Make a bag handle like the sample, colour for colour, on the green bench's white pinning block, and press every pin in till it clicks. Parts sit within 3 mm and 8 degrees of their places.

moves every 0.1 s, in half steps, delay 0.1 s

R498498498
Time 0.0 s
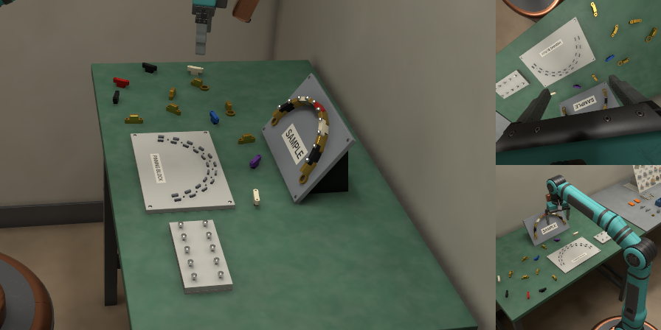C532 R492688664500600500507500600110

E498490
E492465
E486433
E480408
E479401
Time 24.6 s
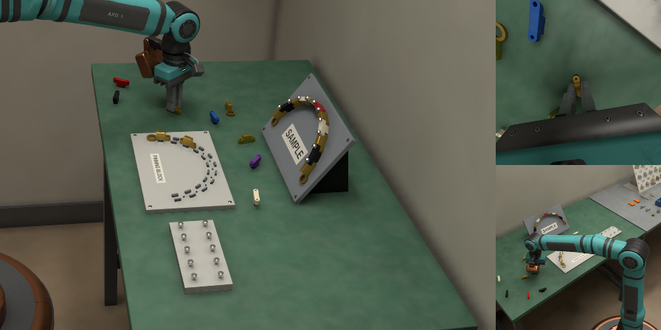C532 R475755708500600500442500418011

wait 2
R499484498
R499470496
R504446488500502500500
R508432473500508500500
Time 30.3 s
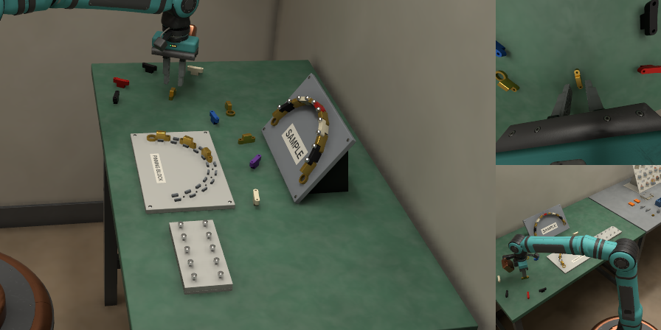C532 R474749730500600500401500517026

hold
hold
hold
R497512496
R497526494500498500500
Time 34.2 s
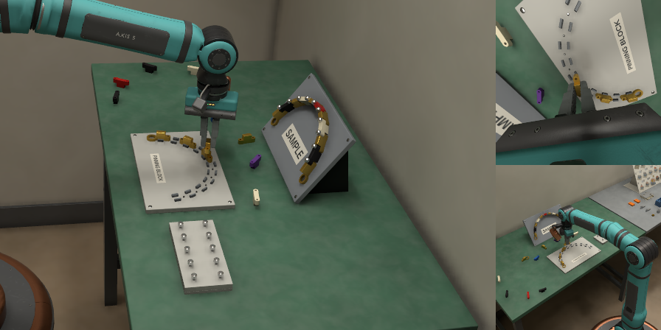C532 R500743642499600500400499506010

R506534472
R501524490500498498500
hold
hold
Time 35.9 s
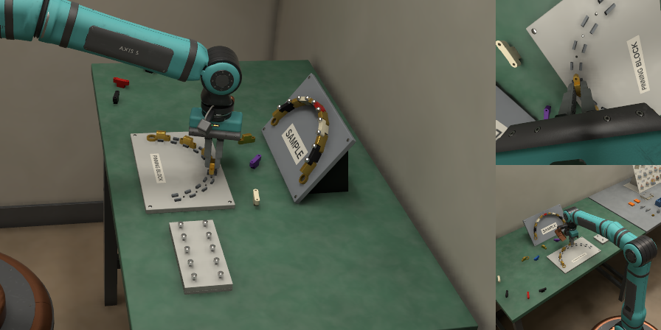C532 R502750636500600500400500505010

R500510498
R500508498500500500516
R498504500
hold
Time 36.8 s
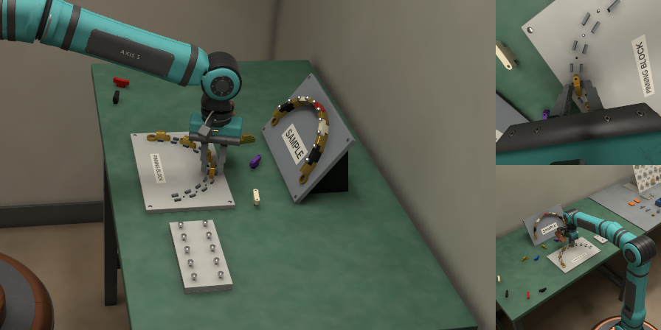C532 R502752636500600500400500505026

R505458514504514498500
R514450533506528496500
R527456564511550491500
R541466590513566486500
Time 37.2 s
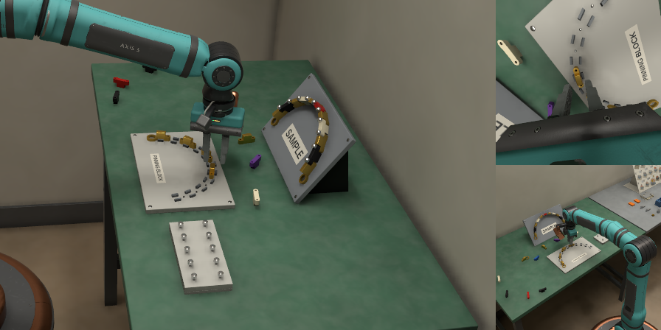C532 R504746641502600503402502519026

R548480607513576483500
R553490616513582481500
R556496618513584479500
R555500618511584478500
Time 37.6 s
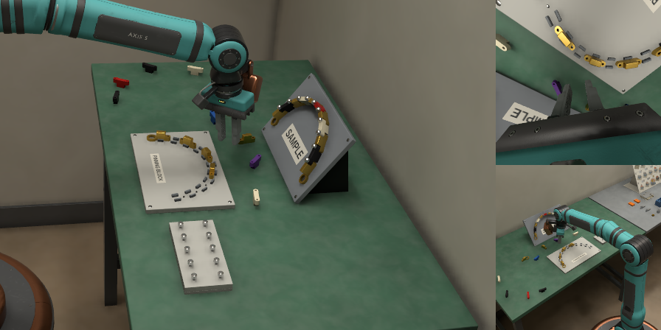C532 R512743657512599506417507555026

R554504612508580477500
R549510600505574479500
R535522573504558483500
R522528543503538488500
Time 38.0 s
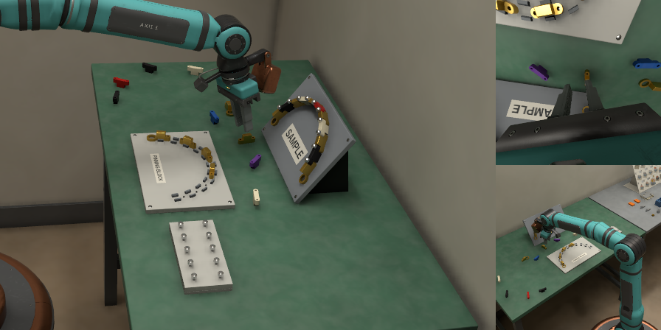C532 R521745674525597501450512586026

R510528519502520492500
R502520505
hold
hold
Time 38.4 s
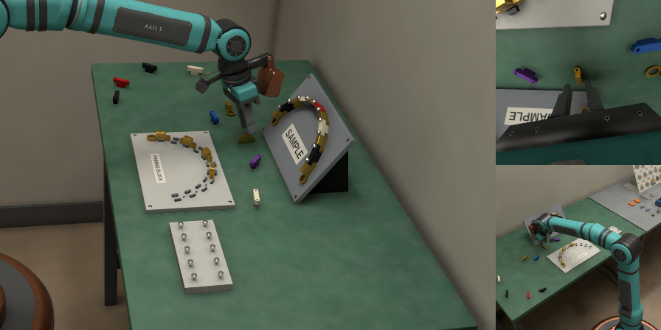C532 R523749678529596498462513591026

R498498499
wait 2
R496512498
R494524498
R494532498
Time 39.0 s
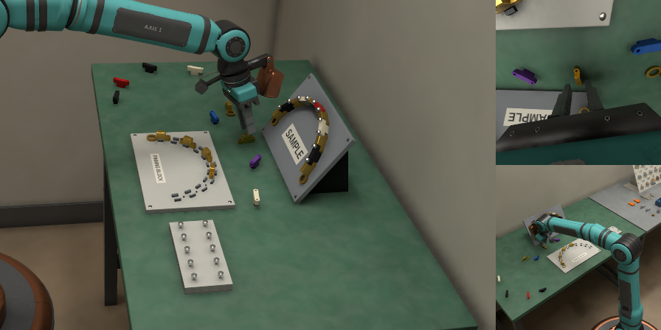C532 R523750679529596498461513591026

R497526497
R499518497
hold
hold
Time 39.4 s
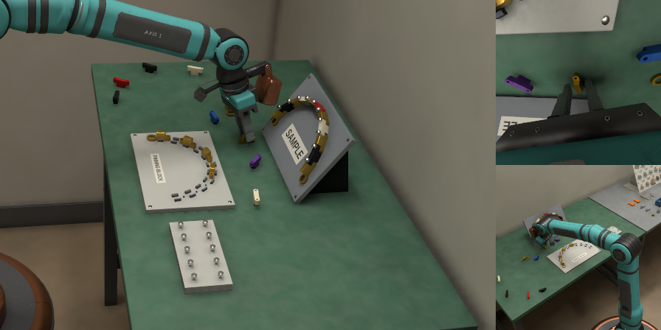C532 R522755678529596498461513591026

hold
R496498498500500500474
hold
hold
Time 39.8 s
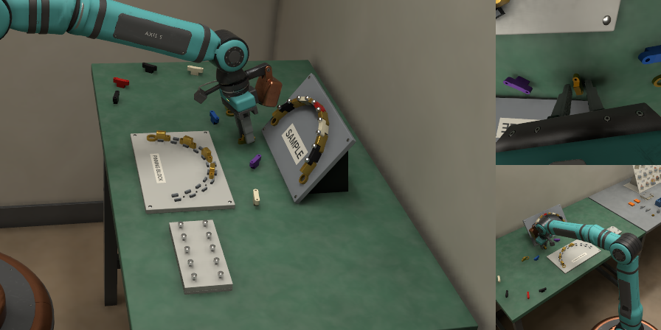C532 R522755678529596498461513591021

hold
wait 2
R498482499
R497468497
R493444486500496500500
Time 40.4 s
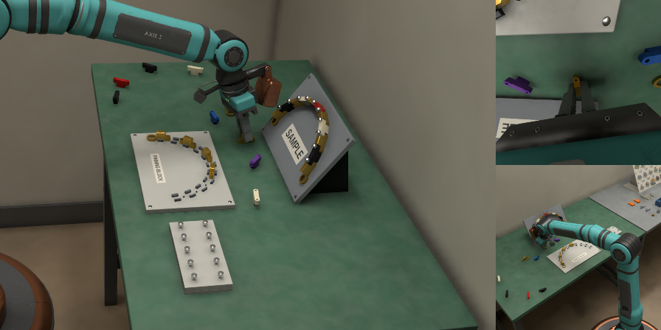C532 R522755678529596498461513591011

R487432470502490501500
R472436438504480502500
R459450405507472503500
R449470382507468503500
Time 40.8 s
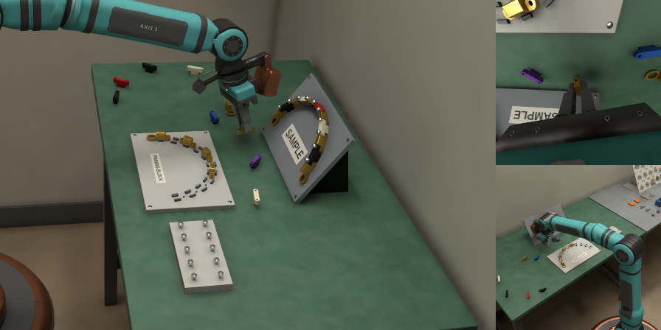C532 R521746675529596500457513589011

R442484371506466506500
R441492369506464506500
R441496369506464506500
R441496368505464506500
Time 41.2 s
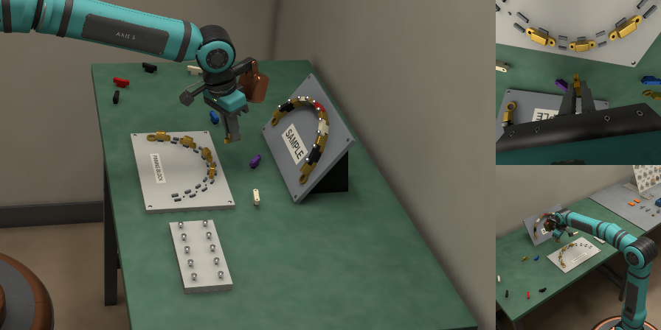C532 R511743652525596511438507578010

R440498369505464507500
R441504372505466507500
R445510380506468506500
R458524409504474505500
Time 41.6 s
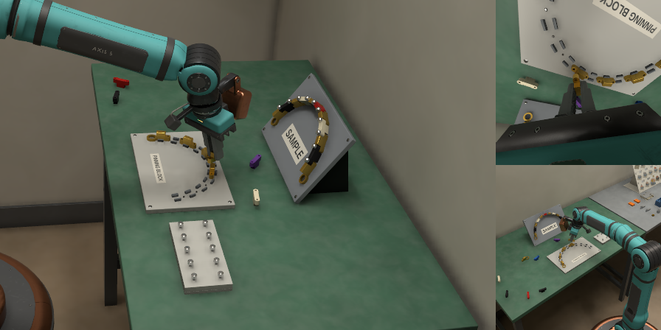C532 R502743631519596519424502564010

R471534441501482504500
R487532472
R493524490
R496512498
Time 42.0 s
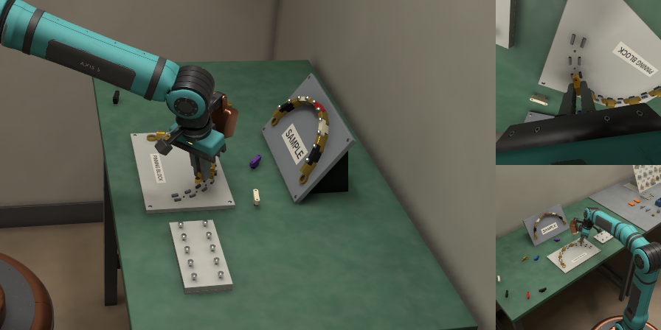C532 R497748621514597521417500556010

hold
hold
hold
R500504500
R500510500
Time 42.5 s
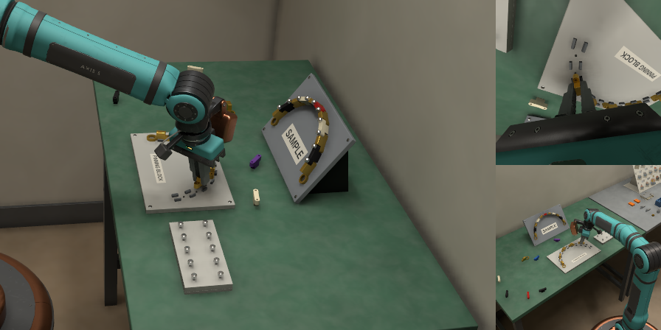C532 R497749621514597521417500556010

R500514500502500499500
R498514501
R498512501
R498508501500500500516
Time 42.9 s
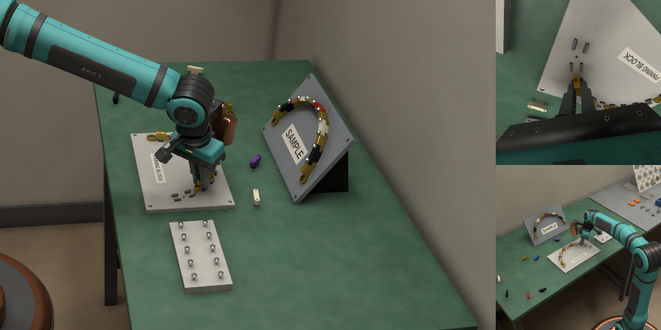C532 R497752621515597522417500556010

hold
hold
hold
R497498499
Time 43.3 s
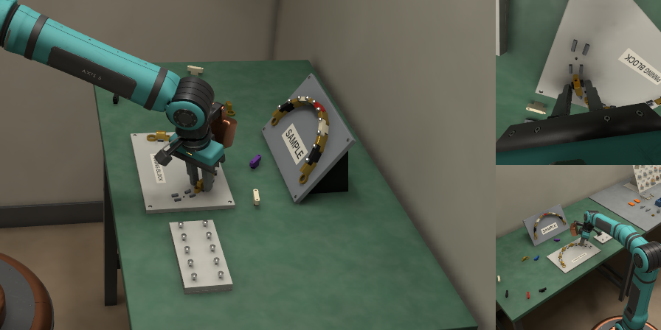C532 R497753621514597522417500556026

hold
hold
hold
R498484501
R499470503
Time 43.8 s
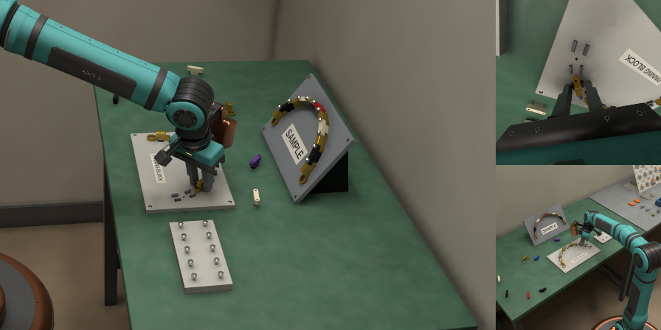C532 R497753621515597522417500556026

R501454519498494501500
R503446539497488502500
R508452577495478503500
R511466607493472504500
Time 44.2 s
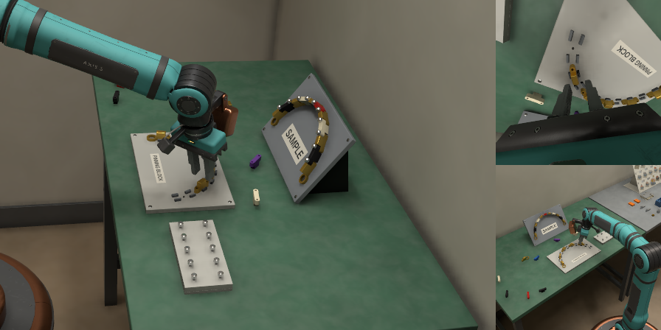C532 R498746625513597521415500553026

R515482626491468505500
R516492635491466505500
R515496637490464503500
R516498639491464504500
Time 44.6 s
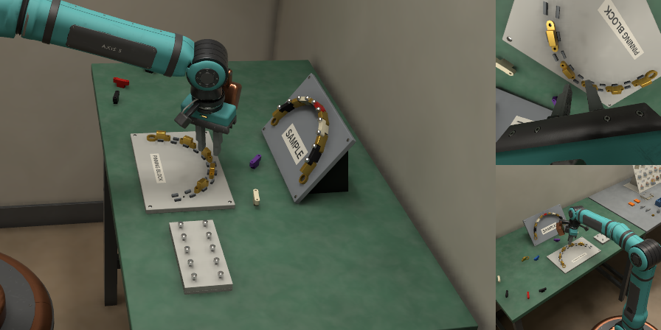C532 R500743644507598518407500537026

R517498639491464503500
R518500639492466502500
R516500636492466502500
R518498637492464500500
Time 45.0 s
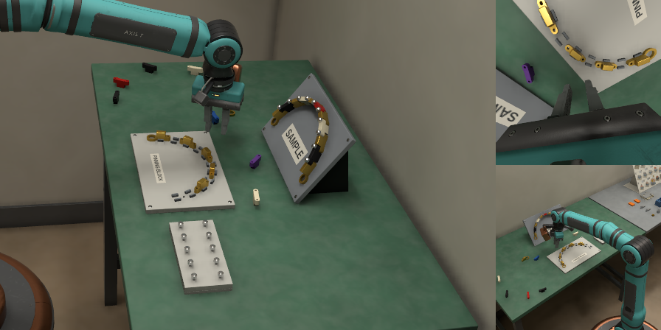C532 R504743670502599512401500516026

R517498637490464502500
R518498637490464501500
R519498637492466500500
R518498634492466500500
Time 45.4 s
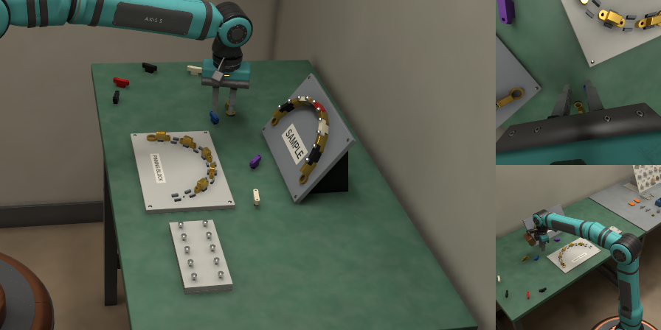C532 R507743690500600506400500497026

R517502631492466498500
R516508620492468497500
R512520593494476497500
R508528561496484499500
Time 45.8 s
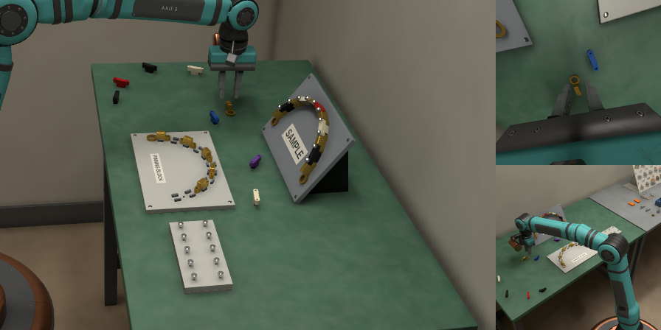C532 R510744711500600501402500479026

R503528530498490500500
R499520510
hold
hold
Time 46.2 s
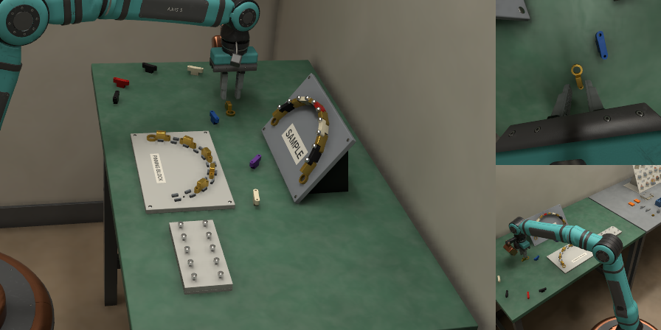C532 R511749717500600500404500473026

hold
hold
R497512497
R495526496
R495532496
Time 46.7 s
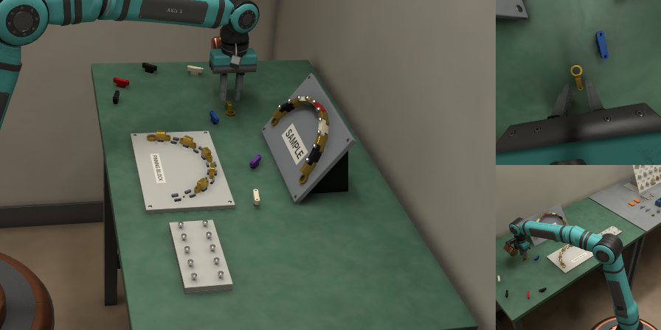C532 R510750717500600500404500473026

R496528499
R498516499
R498508499
hold
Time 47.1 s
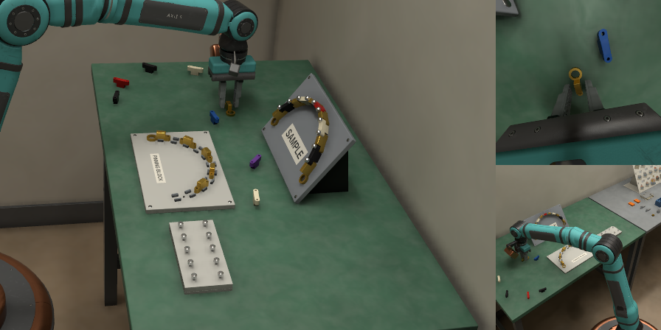C532 R510755717500600500404500473026

hold
R499498498500500500474
hold
hold
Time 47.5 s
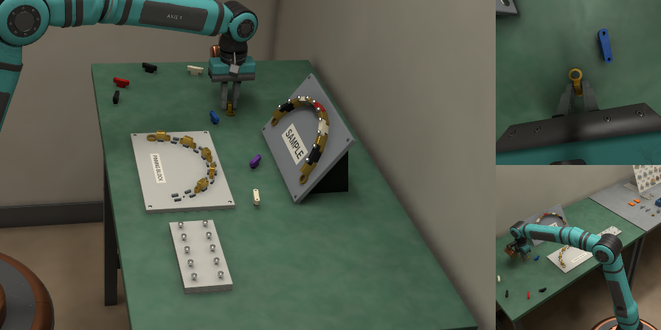C532 R510755717500600500404500473011

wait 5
R499496498
hold
hold
R499484498
R497468495500502500500
R494444486500508500500
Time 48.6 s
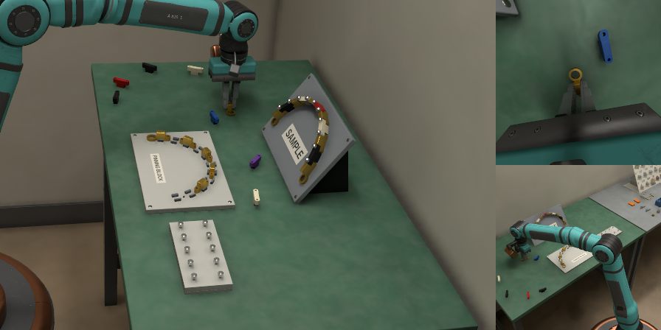C532 R510754717500600500404500473010

R490430468500516500500
R483434433501528498500
R473448399500540498500
R467468373500548500500
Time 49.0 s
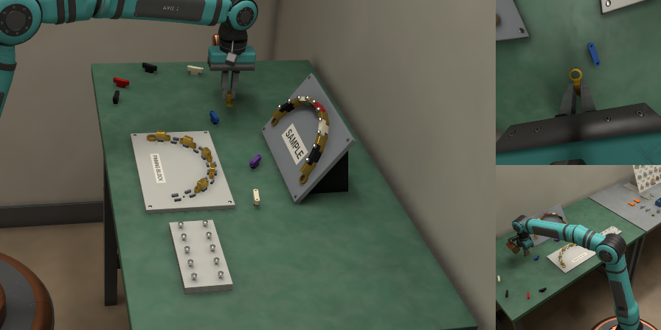C532 R508744708500600500401500486010

R465480364500550500500
R465492361500552500500
R465496360500552500500
R463496358498552500500
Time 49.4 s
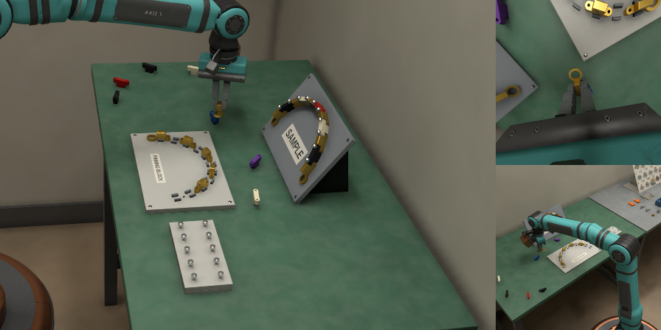C532 R503742686500600501401500516010

R462496358498552500500
R463496359498552500500
R464498358500552500500
R466498359500552500500
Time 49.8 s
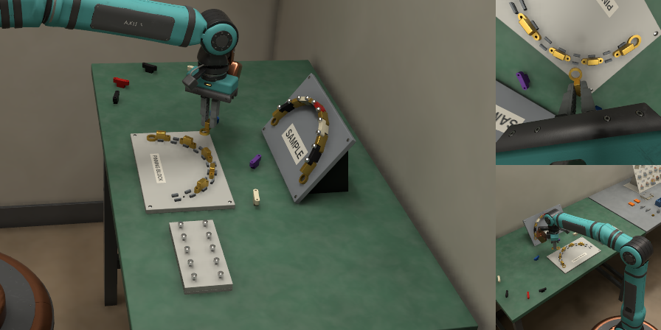C532 R498742666500600501409500541010

R464498357497552499500
R463498357497552499500
R463496358497552499500
R464496359498552501500
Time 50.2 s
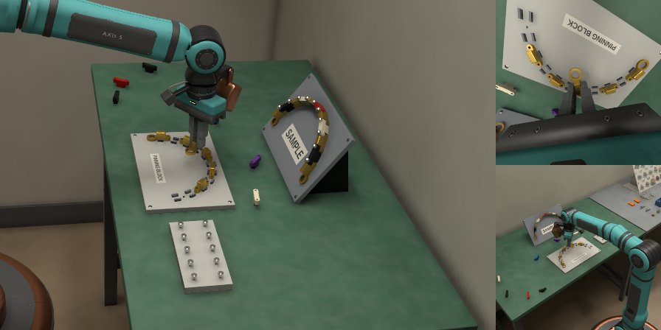C532 R492742640500600501427500568010

R464498361499550501500
R465504364497550500500
R467510371498546499500
R475524403498536499500
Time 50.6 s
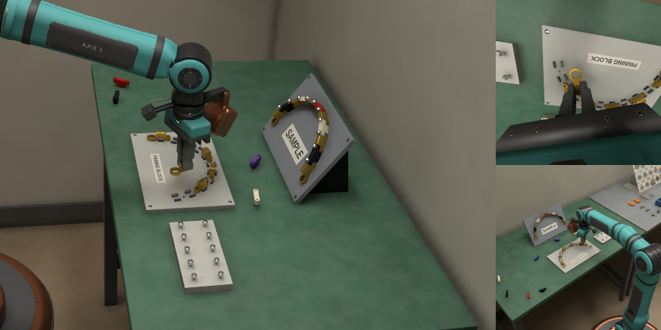C532 R487743620500600501447499585010

R484532440498524499500
R492532471
R496524489
hold
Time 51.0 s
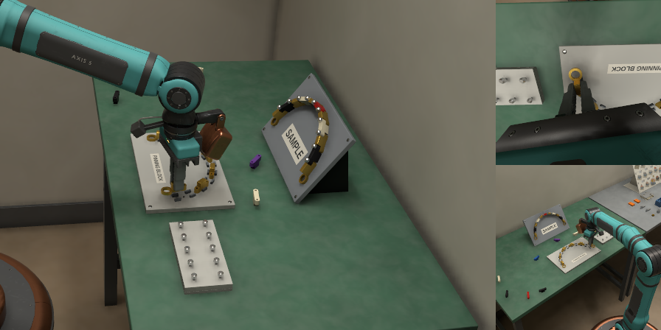C532 R484748610500600500459500591010

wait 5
R499498502
hold
hold
R499504502
R501510503
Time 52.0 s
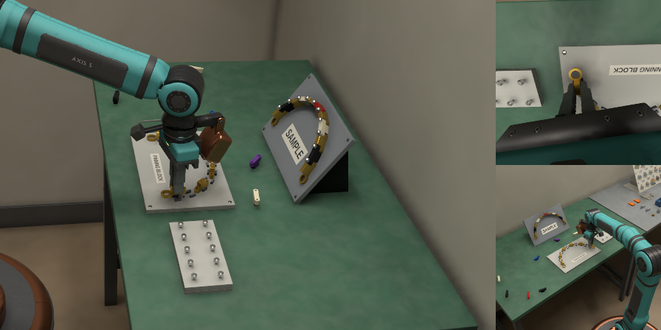C532 R484749610500600500459500591010

R501516503
R500514500
R498510499
R498506499500500500516
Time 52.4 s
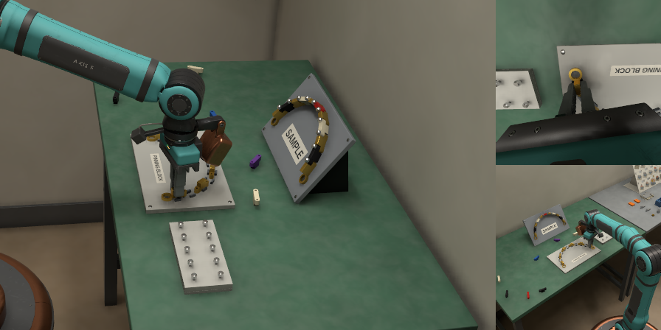C532 R485751610500600500459500591010

R497504501
hold
hold
hold
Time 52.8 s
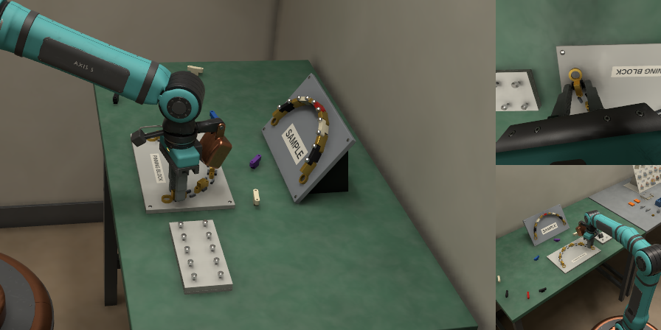C532 R484753610500600500459500591026

hold
R498484499
R498468504500502500500
R494452523500506500500
R489448552500510500500
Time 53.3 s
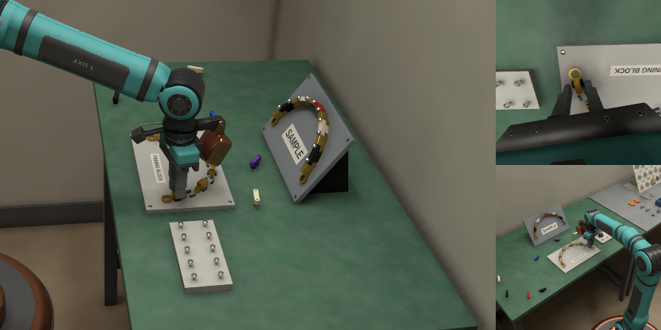C532 R484749611500600500460500591026

R482458590500516500500
R476472618500520500500
R473484638500524500500
R471492645502524501500
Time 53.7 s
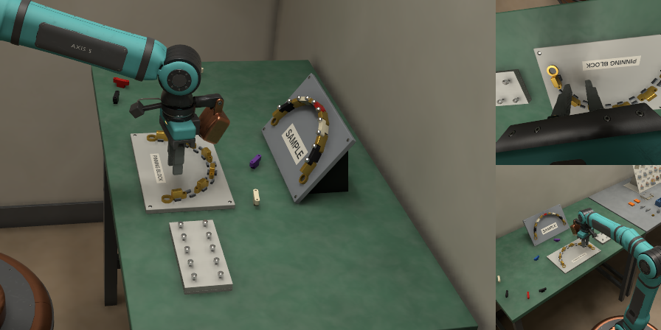C532 R482744625500600500467500595026

R471496646502524501500
R471498646502524501500
R469498647502524500500
R470498647502524500500
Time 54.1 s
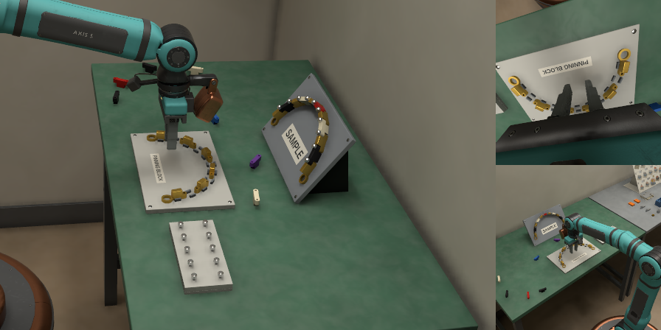C532 R477743652500600499482501598026

R469498647502524500500
R470498647502526498500
R471498648502526498500
R471500648502524500500
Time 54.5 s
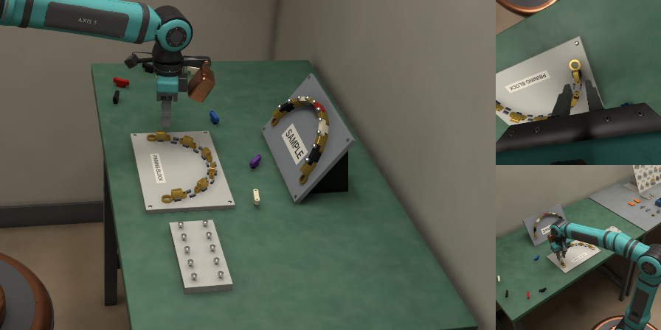C532 R472743676500600499497501600026

R471500647502524500500
R470498646502524500500
R470498647502524500500
R469498646502524500500
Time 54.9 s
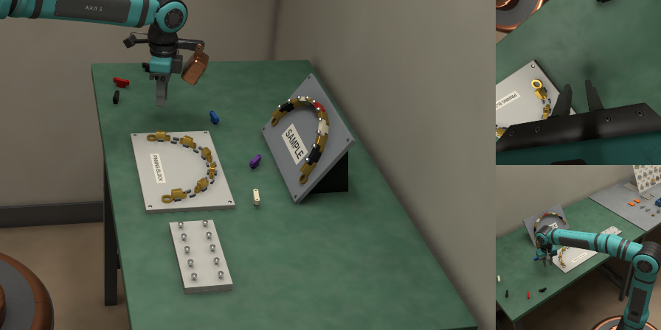C532 R468743700501600499510501599026

R470498648502524502500
R471498647502524502500
R472500647502524502500
R471498647502526500500
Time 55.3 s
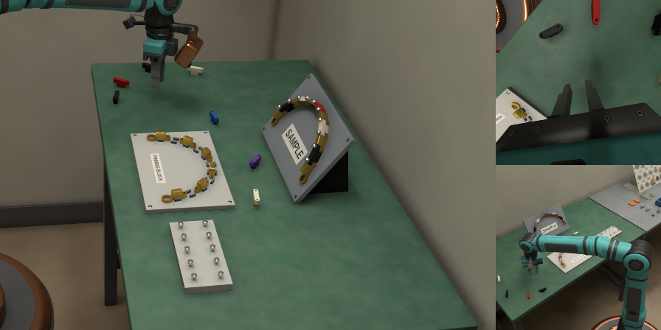C532 R463743724500600500523500597026

R471498647502526500500
R470500645502524499500
R472504641500524500500
R472508635501522502500
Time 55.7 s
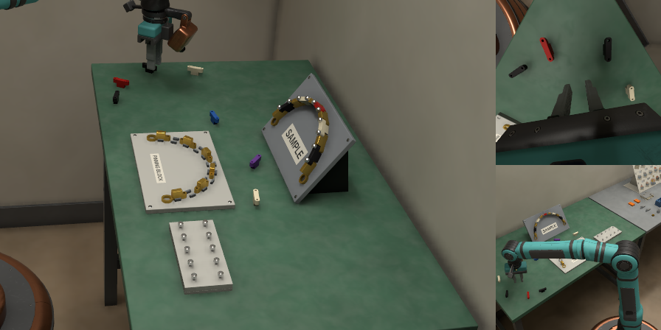C532 R459743748500600500537500593026

R477520606501518502500
R483530573503514501500
R491528537
R496522515
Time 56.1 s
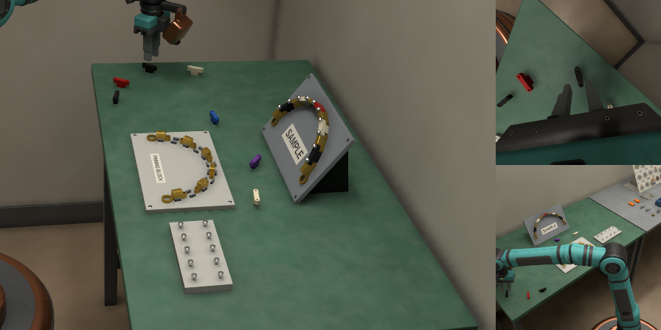C532 R456747762500600499545501589026

hold
hold
hold
hold
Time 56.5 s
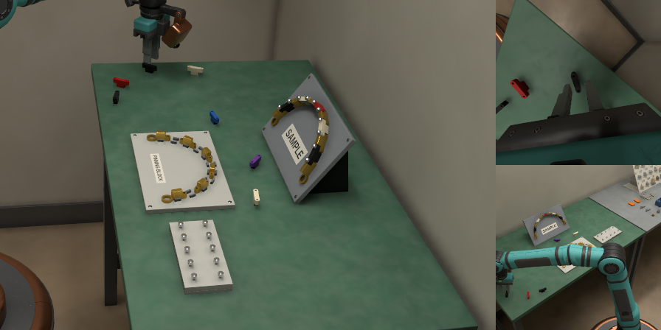C532 R456749763500600500546500589026

hold
hold
R496496497
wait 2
R495512496500494500500
R495526494500490500500
R495532494500490500500
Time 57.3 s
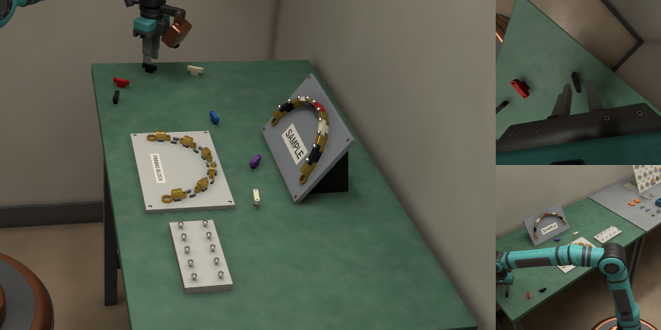C532 R455750763500600500544500590026

R496526495
R497516497
R497508497
hold
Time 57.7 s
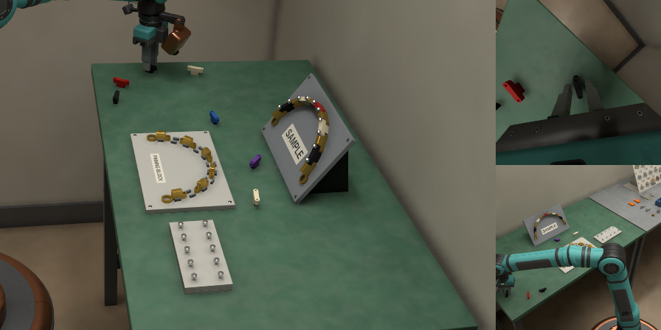C532 R455755762500600500541500591026

hold
hold
R499498498499500498474
hold
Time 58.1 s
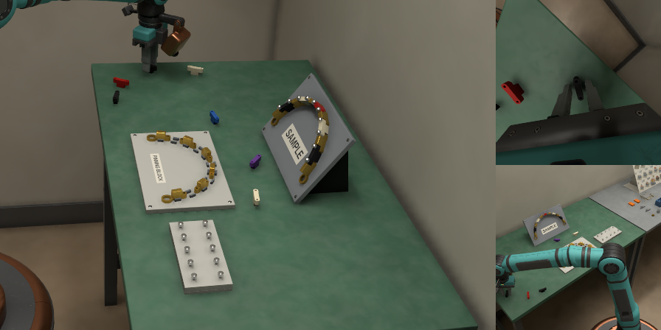C532 R455755762500600500541500591026

hold
hold
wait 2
R497484499
R498468496
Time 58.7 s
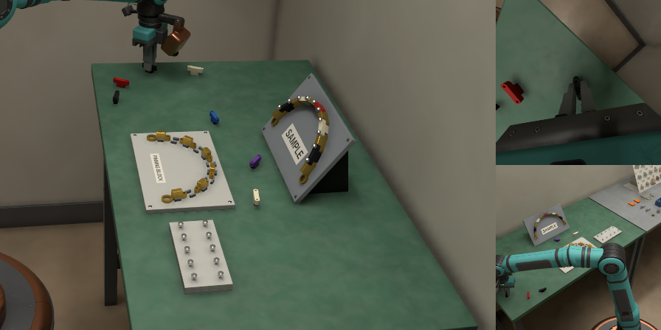C532 R455755762500600500541500591010

R501444488500498500500
R505430472
R514432439500496500500
R524444404500494500500
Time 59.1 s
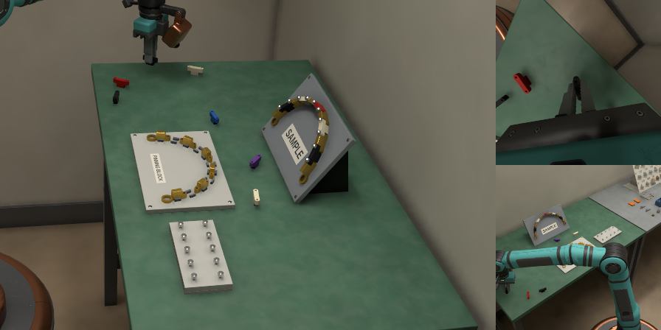C532 R456747760500600500540500592010

R531462380500494500500
R535478366500494500500
R534490363500494500500
R535494363500494500500
